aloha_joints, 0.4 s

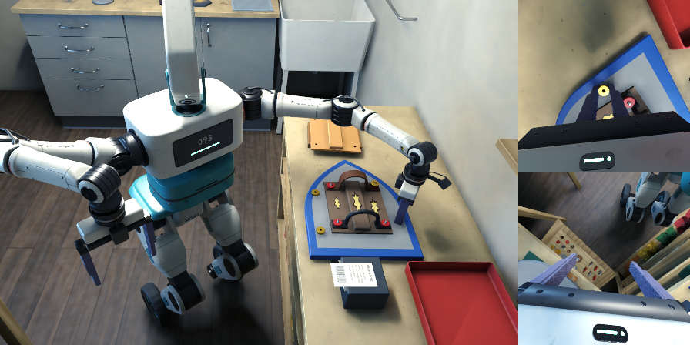R joints -9 123 27 109 -54 93 -149, 359 -359 1004, 0 0 -100, 0 100 0, 128. L joints 93 46 -89 51 -90 93 28, 580 445 837, 0 0 -100, 40 -92 0, 26. Torso joints 240. Base. Camera 1015 -493 1829, -58 47 -66, 61 79 2
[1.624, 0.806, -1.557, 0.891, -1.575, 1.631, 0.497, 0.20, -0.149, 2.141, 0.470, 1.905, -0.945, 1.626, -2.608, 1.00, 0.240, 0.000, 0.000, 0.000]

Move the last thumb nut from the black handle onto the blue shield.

[1.624, 0.806, -1.557, 0.890, -1.575, 1.631, 0.497, 0.31, -0.149, 2.141, 0.470, 1.905, -0.945, 1.626, -2.608, 1.00, 0.240, 0.000, 0.000, 0.000]
